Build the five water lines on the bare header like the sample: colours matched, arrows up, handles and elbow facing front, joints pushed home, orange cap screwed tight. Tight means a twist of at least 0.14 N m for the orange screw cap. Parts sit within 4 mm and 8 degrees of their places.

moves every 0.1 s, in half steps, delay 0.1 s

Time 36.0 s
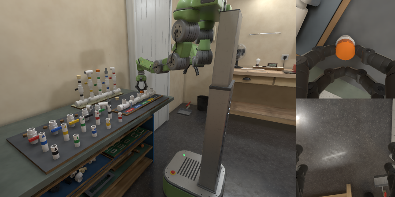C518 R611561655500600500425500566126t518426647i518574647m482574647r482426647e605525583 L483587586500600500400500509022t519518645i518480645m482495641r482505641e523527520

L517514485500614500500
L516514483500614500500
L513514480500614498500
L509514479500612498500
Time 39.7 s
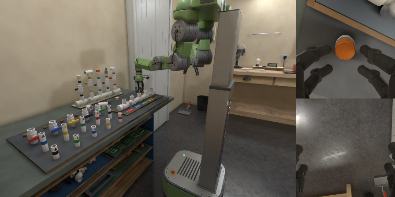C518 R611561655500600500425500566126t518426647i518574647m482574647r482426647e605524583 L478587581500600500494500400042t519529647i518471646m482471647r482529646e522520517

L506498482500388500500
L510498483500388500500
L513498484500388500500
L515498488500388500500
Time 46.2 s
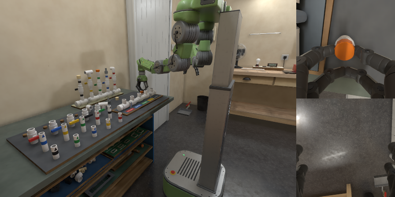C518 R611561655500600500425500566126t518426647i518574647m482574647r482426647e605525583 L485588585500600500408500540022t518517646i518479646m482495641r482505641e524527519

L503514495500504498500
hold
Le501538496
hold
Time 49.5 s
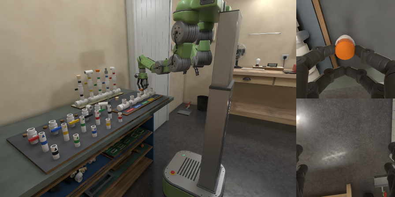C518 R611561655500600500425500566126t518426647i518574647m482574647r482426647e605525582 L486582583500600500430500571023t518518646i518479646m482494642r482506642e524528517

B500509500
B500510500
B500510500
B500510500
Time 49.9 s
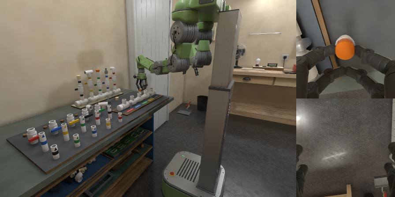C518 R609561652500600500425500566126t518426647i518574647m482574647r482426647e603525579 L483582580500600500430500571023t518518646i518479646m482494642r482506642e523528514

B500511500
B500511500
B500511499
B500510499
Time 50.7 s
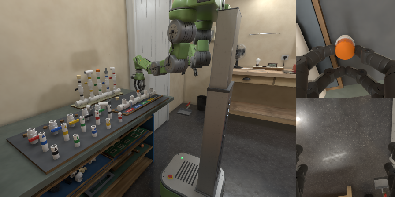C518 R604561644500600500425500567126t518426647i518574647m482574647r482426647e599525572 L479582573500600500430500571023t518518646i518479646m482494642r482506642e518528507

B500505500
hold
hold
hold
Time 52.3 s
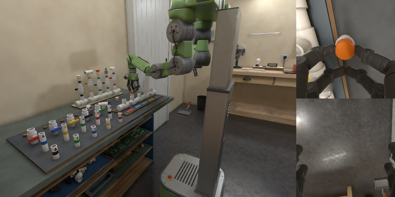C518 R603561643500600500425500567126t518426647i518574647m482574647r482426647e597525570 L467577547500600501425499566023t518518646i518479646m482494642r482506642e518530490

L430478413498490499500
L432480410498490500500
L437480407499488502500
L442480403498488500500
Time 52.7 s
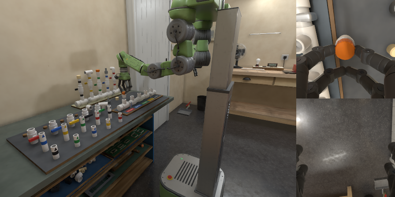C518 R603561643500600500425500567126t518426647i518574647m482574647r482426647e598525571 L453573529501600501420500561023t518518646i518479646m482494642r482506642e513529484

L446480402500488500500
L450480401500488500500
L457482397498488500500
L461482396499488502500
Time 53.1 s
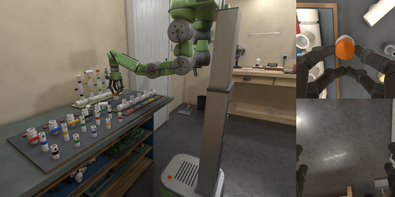C518 R603561643500600500425500567126t518426647i518574647m482574647r482426647e598525570 L441570509501600501415500553023t518518646i518479646m482494642r482506642e509527477

L467482395499488502500
L473482393498488500500
L478482392498488500500
L482480391500490500500
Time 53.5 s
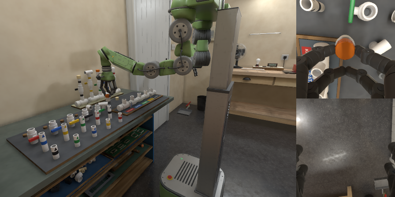C518 R603561643500600500425500567126t518426647i518574647m482574647r482426647e598525570 L434566487500600500411500546023t518518646i518479646m482494642r482506642e506525470

L488480389498490500500
L492480388498490500500
Re500502500 L494480390498490500500e495478464
L493478390500490500500
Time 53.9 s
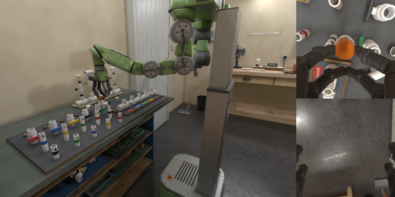C518 R603561643500600500425500567126t518426647i518574647m482574647r482426647e598525570 L431562465500600500408500539023t518518646i518479646m482494642r482506642e504523463

L488478389498490500500
L484480390498492500500
L479484396498492500500
L480492404498494500500
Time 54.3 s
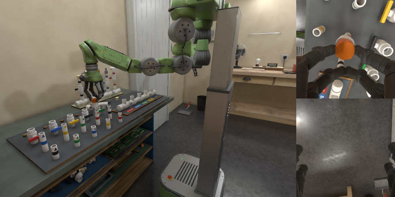C518 R603561643500600500425500567126t518426647i518574647m482574647r482426647e597525571 L429558442501600501406500533023t518518646i518479646m482494642r482506642e501518455

L484512430499496502500
L491526457
L497522482
hold
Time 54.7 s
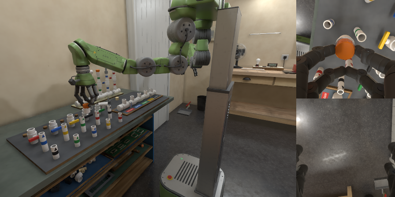C518 R603561642500600500425500567126t518426647i518574647m482574647r482426647e597525571 L425560427500600501405500530023t518518646i518479646m482494642r482506642e496519448

L502498501
hold
hold
hold
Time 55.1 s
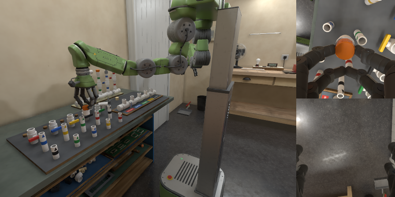C518 R603561643500600500425500567126t518426647i518574647m482574647r482426647e597525571 L425561426500600500405500530023t518518646i518479646m482494642r482506642e496520448

hold
L500500502
hold
hold
hold
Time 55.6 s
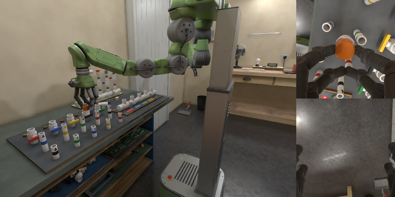C518 R603561643500600500425500567126t518426647i518574647m482574647r482426647e597525571 L425562426500600500405500530023t518518646i518479646m482494642r482506642e496520448

L482498509
L463500518498500499500
L457508519
L467516515
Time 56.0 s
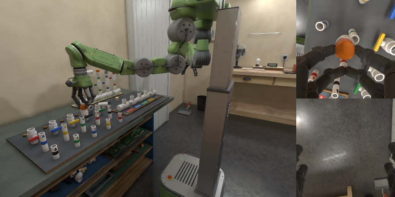C518 R603561643500600500425500567126t518426647i518574647m482574647r482426647e597525571 L420562429501600499405501530023t518518646i518479646m482494642r482506642e492519448

L483518506
L496516501
L504514499
L506514499
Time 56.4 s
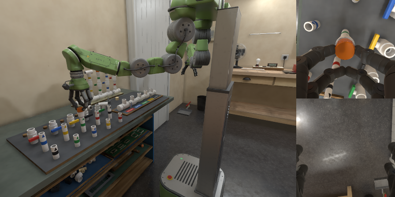C518 R603561643500600500425500567126t518426647i518574647m482574647r482426647e597525571 L416566430501600499405501530023t518518646i518479646m482494642r482506642e489519449

L502512500500500502500
L500512500
hold
hold
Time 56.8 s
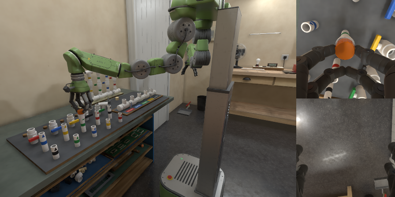C518 R603561643500600500425500567126t518426647i518574647m482574647r482426647e598525571 L416569430500600499405500530023t518518646i518479646m482494642r482506642e489521449

hold
hold
hold
L502506500
L502514500
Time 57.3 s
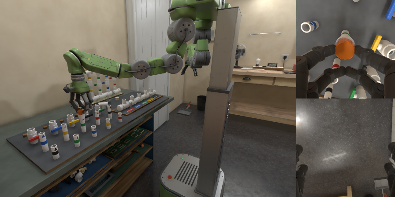C518 R603561643500600500425500567126t518426647i518574647m482574647r482426647e597525571 L416569430500600499405500530023t518518646i518479646m482494642r482506642e489522449

L504516501
L504512501
L504516501
L504520501
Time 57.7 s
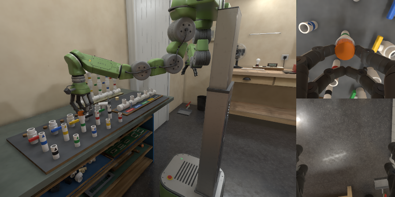C518 R603561643500600500425500567126t518426647i518574647m482574647r482426647e597525571 L416571430499600499405500530023t518518646i518479646m482494642r482506642e490523449

L506524500
L506530500
L506534500
L506530499
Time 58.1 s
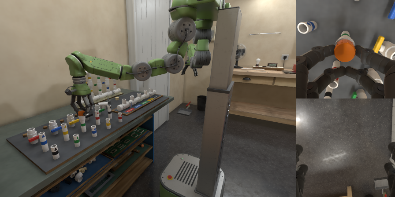C518 R604561643500600500425500567126t518426647i518574647m482574647r482426647e597525571 L417573430499600498405499530022t519518646i518479645m482494642r482506642e490524449

L508532500
L508536500
hold
L506534500
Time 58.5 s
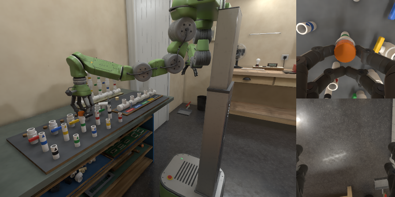C518 R604561643500600500425500567126t518426647i518574647m482574647r482426647e597525571 L416573430498600497405498530023t519518646i518480645m482494642r482506642e491525449

hold
hold
L504516499
L501496498
L500484498
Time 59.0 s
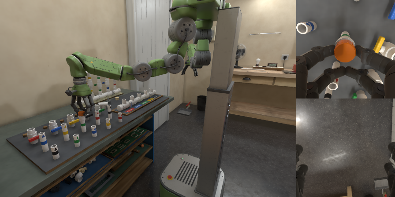C518 R604561643500600500425500567126t518426647i518574647m482574647r482426647e597525571 L417573430499600498405499530023t519518646i518479645m482494642r482506642e491525449

L500472500
L507462519
L513456542
L518458570
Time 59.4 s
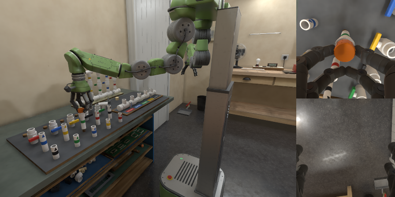C518 R603560642501600501425500567126t518426647i518574647m482574647r482426647e597525571 L417568432500600499405500530023t518518646i518479646m482494642r482506642e490522450

L518460588
L521464598
L521464600
L521464600
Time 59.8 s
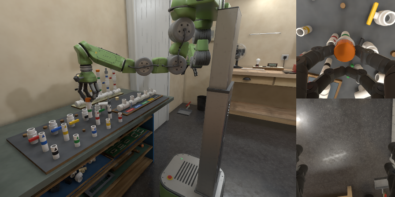C518 R603561643500600500425500567126t518426647i518574647m482574647r482426647e597525571 L420560451499600499405500530023t518518646i518479646m482494642r482506642e494519457

L521464598
L520466596
L519468590
L517472576
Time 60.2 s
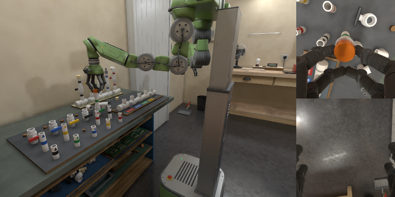C518 R603561643500600500425500567126t518426647i518574647m482574647r482426647e597525571 L424553470499600499405500530023t518518646i518479646m482494642r482506642e498514465

L513478559
L508488531
hold
hold
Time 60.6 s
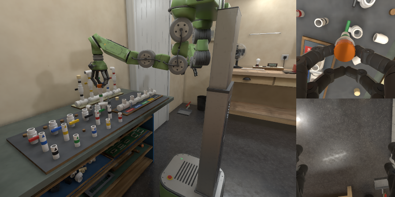C518 R603561643500600500425500567126t518426647i518574647m482574647r482426647e597525571 L426549481500600499405500530023t518518646i518479646m482494642r482506642e499510469

hold
hold
L498500500
L481500507t500482493
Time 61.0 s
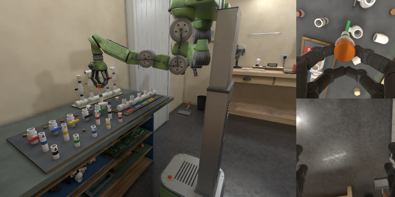C518 R603561643500600500425500567126t518426647i518574647m482574647r482426647e598525571 L426549481500600499405500530023t518518646i518479646m482494642r482506642e499510469

L462502512500500498500
L458512513
L465520509
L483520504
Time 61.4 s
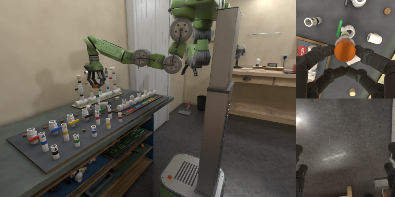C518 R603561643500600500425500567126t518426647i518574647m482574647r482426647e598525571 L419551483502600499405502530023t518518647i518479646m482494642r482506642e492508471

L496514499
L504512499
L503514497500500502500
L502514500
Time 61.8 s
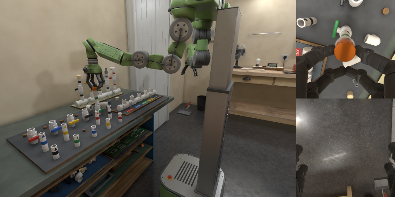C518 R603561643500600500425500567126t518426647i518574647m482574647r482426647e598525570 L417555483501600499405501530023t518518647i518479646m482494642r482506642e490511471

L500512500
L502508500
hold
hold
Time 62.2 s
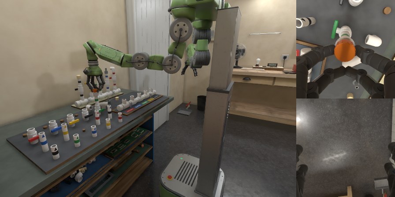C518 R603561643500600500425500567126t518426647i518574647m482574647r482426647e598525571 L417557484501600499405501530023t518518647i518479646m482494642r482506642e491513471

hold
L501498498
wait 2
L501498498
hold
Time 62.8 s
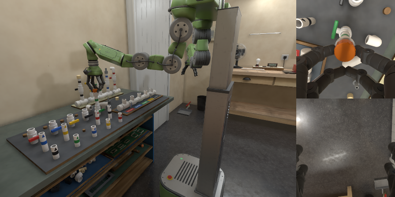C518 R603561643500600500425500567126t518426647i518574647m482574647r482426647e598525570 L417557483501600499405501530023t518518647i518479646m482494642r482506642e491513471

hold
hold
L501506498
L501512498
L501516498
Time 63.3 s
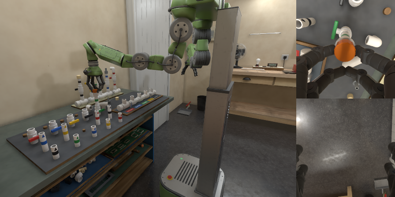C518 R603561643500600500425500567126t518426647i518574647m482574647r482426647e598525570 L417558483501600499405501530023t518518647i518479646m482494642r482506642e491513471

L504512499
L506514499
L506518499
L504524499
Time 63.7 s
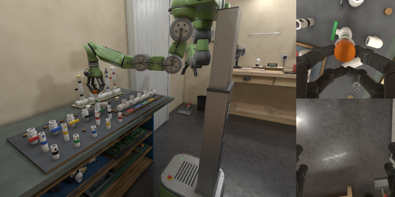C518 R604561643500600500425500567126t518426647i518574647m482574647r482426647e598525570 L418560483500600499405500530023t518518646i518479646m482494642r482506642e491515471

L504528499
L505532497
L505536497
hold
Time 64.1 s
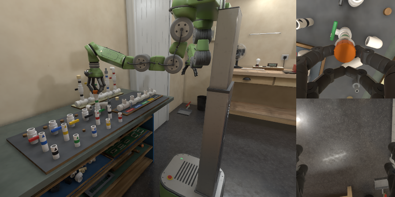C518 R604561643500600500425500567126t518426647i518574647m482574647r482426647e597525571 L418560483498600498404499530023t519518646i518479645m482494642r482506642e492516471

hold
hold
L501516496t500486495i500519494m500508496r500492496
L499500496t500495499i500507499m500503499r500497499
L499498496t500501500i500500501m500499500r500501500
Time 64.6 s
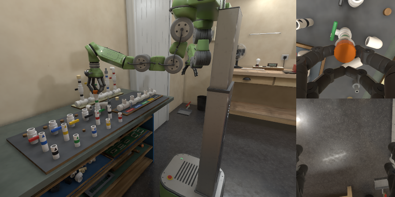C518 R604561643500600500425500567126t518426647i518574647m482574647r482426647e597525570 L418560483499600498405499530023t519518646i518479645m482494642r482506642e492516471

Lt500501500i500499500m500499500r500501500
Lt500502500m500498500r500502500
Lt500502500i500498499m500498500r500502500
L504500499t500506500i500495500m500492501r500508501
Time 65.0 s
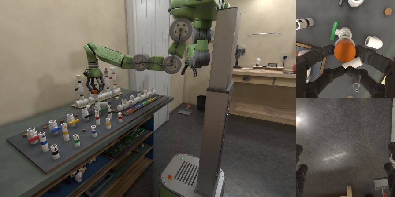C518 R603561643500600500425500567126t518426647i518574647m482574647r482426647e597525571 L417560483500600499405501530027t519520647i518477646m482492643r482508642e491514471

L500498500t500511500i500489501m500483503r500517503
L500482500t500508500i500491501m500482503r500518503
L502466500t500503500i500495501r500513503
L501456498i500501500m500493501r500507501
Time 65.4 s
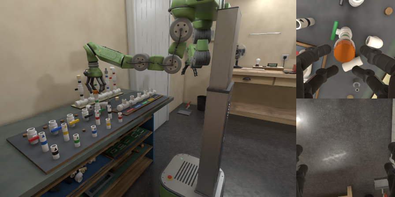C518 R603561643500600500425500567126t518426647i518574647m482574647r482426647e598525571 L417559483501600499405501530046t519530647i518468646m482478645r482522645e491514471

L501462498i500503500m500496501r500504501
L502474500
hold
hold
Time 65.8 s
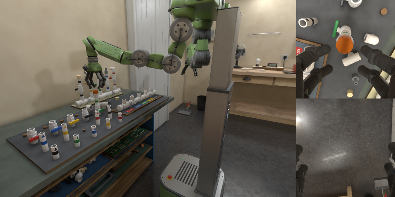C518 R603561643500600500425500567126t518426647i518574647m482574647r482426647e598525570 L417551483500600499405501530044t519530647i518470647m482471646r482529647e491509471

hold
L501500498
L502502501
L509508527500502500500
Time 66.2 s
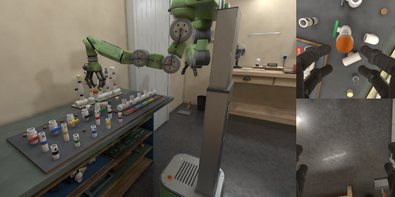C518 R603561643500600500425500567126t518426647i518574647m482574647r482426647e598525571 L417551483501600499405501530044t519530647i518470647m482471647r482529647e490509471

L516518556500504500500
L521526581500508500500
L523530597500510500500
L525532605502512501500
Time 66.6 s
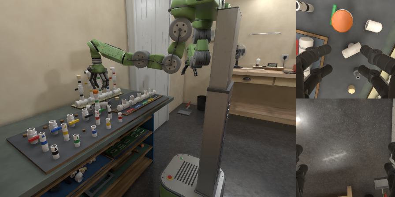C518 R603561643500600500425500567126t518426647i518574647m482574647r482426647e598525570 L420556496501600499406501534044t519530647i518470647m482471647r482529647e492511475

L527532605502512501500
L526532603502512500500
L526532603502514500500
L526534603502514501500
